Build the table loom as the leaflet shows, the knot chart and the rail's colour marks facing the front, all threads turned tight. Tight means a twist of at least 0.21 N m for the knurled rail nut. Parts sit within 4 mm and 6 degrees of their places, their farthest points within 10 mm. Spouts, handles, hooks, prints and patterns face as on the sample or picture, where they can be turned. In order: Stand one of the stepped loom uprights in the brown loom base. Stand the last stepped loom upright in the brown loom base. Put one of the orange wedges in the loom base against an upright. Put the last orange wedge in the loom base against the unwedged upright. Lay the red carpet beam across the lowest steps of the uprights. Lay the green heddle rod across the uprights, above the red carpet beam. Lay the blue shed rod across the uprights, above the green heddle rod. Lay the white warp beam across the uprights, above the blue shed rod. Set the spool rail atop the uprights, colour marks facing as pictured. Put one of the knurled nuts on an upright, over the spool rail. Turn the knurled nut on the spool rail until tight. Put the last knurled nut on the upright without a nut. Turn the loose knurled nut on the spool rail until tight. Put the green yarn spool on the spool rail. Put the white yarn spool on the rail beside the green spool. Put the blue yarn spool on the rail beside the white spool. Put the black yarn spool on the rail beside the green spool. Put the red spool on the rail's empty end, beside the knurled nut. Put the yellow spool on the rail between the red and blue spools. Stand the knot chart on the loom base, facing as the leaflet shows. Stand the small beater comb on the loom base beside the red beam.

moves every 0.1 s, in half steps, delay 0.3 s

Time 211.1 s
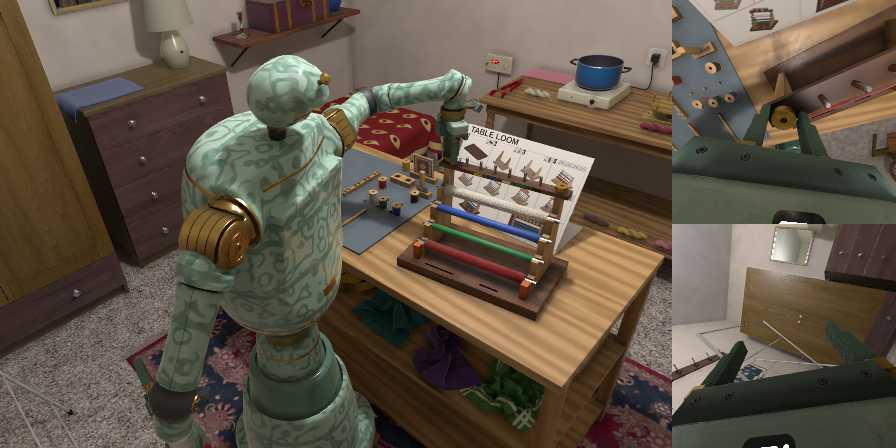C535 R367745468448459575510584553110e411702406 L574678586501600500531500405038e514646623

L500504500501390503500
L500502500502390501500e504496499
L500504500500390500500
L500504500500390500500e503500499
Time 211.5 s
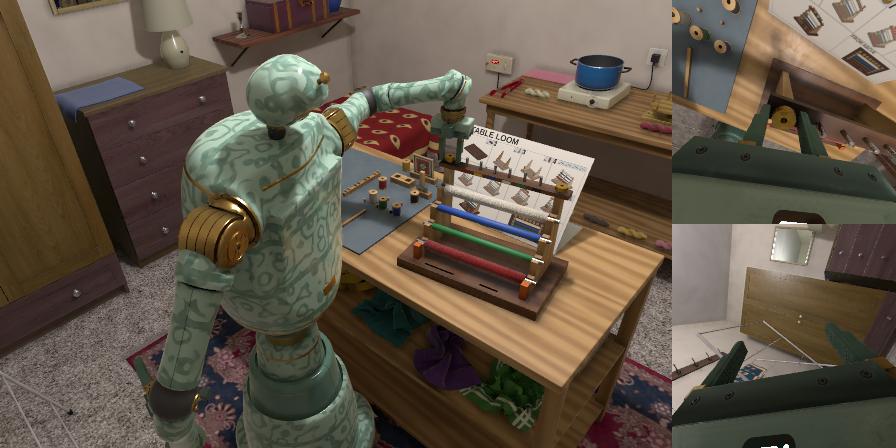C535 R367745468448459575510584553110e411702406 L574678586501600500590499456038e514646623

L500504500500388500500
L500502500500388500500e505498497
L500504500499390502500
L502504501499390502500e504496499
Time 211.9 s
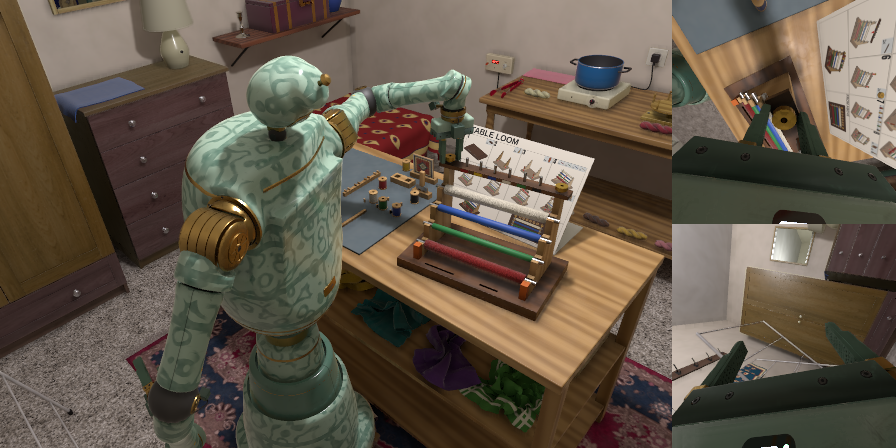C535 R367745468448459575510584553110e411702406 L574678586501600500594499533038e514646623

L500504500500390500500e504496499
L500502500500390500500
L501502498500390500500e505500497
L500504500499390502500
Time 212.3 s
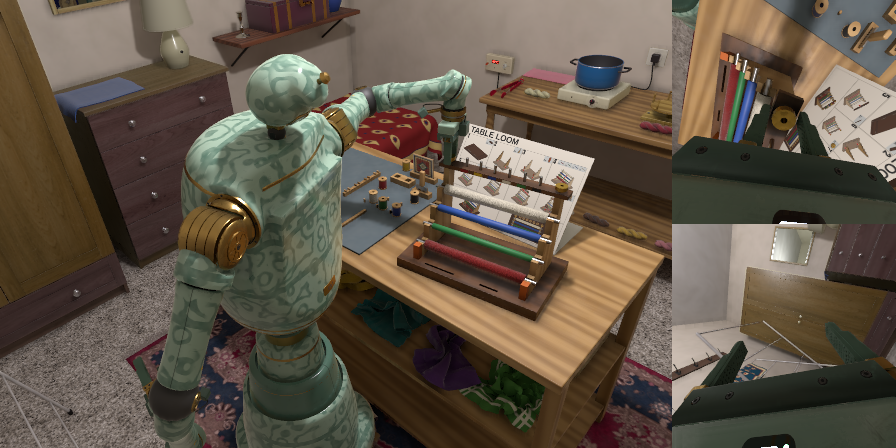C535 R367745468448459575510584553110e411702407 L574678586501600500542500591038e514646623

L500504500500390500500e505500497
L500504500501390503500
L501502498500392500500
L500504500500412500500e502492501
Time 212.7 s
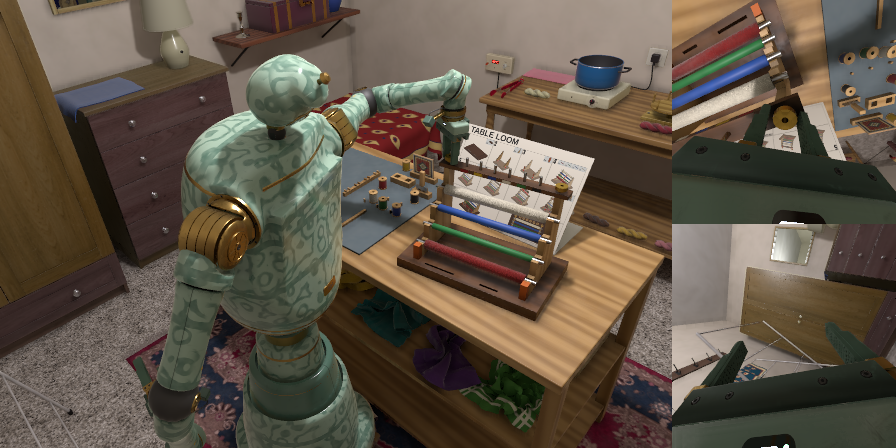C535 R367745468448459575510584553110e411702406 L574678586501600500465501594038e514646623

L499504502500436500500
L502504501500464500500
hold
hold
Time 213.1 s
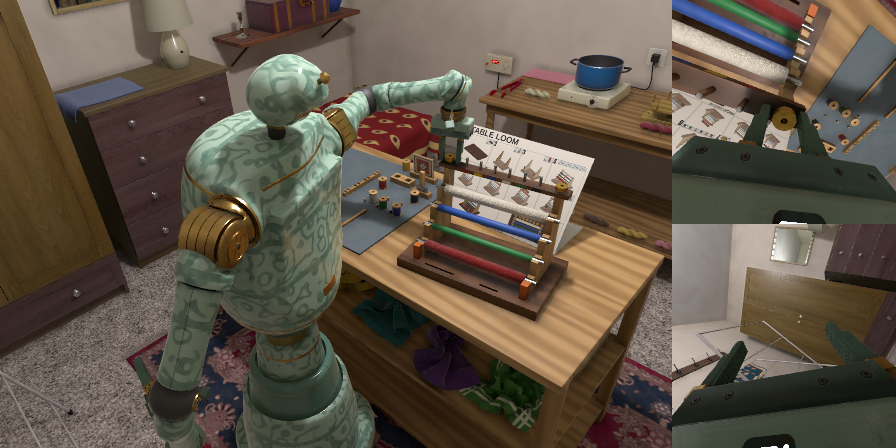C535 R367745468448459575510584553110e411702406 L574678586501600500411501545038e513645623

hold
L500500500500500500462
L500500500500502500500
L500502500500516500500
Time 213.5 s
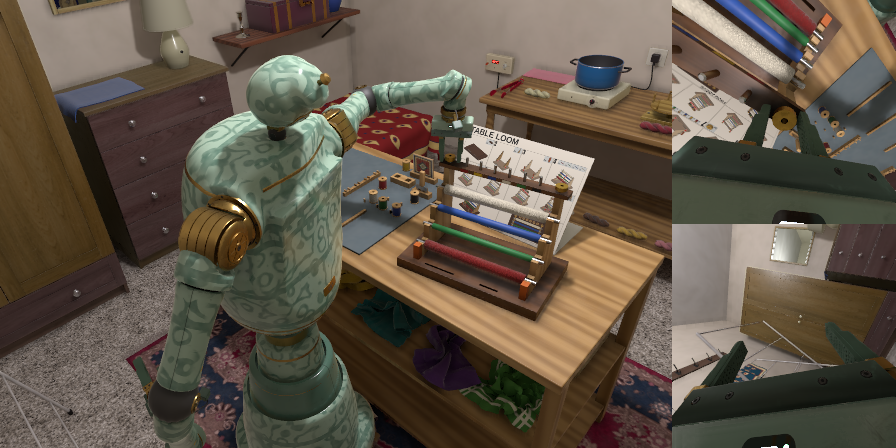C535 R367745468448459575510584553110e411702406 L574678586501600500405501531038e514645623

L500502500500534500500
L500502500500562500500
L500502500500588500500
L501502498500606500500
